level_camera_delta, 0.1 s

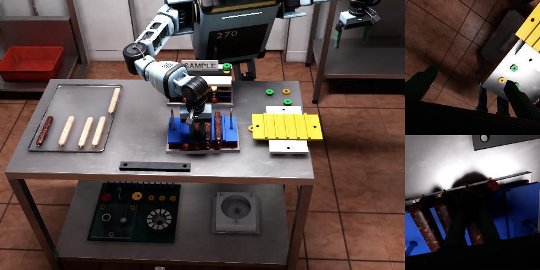R -56 1151 1227, 0 100 1, -100 0 0, 23. L 533 937 1486, 0 100 -1, -96 0 -29, 110. Base. Camera 1228, -2 69 73, 100 3 0

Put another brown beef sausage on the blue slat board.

R500500500500500500515 L500500500 B500500500
